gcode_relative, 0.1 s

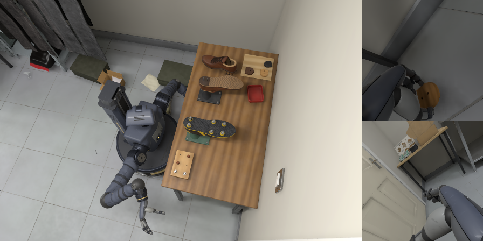R 394 -559 794, 94 -20 -30, -22 -97 -6, 96, tips 15 -12 123, 21 106 124, 4 106 125, -13 107 122, -28 104 102. L 429 439 49, -1 19 -98, -100 -7 0, 33, tips 15 -13 124, 15 -78 125, 6 -44 68, -10 -41 61, -21 -40 55. Base. Camera 646 -564 2378, -20 35 -92, 93 35 -7

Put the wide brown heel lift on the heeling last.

T2 G91 G1 X-3.9 Y-1.9 Z21.7 A-0.4 B0.0 C-0.5 S18.2
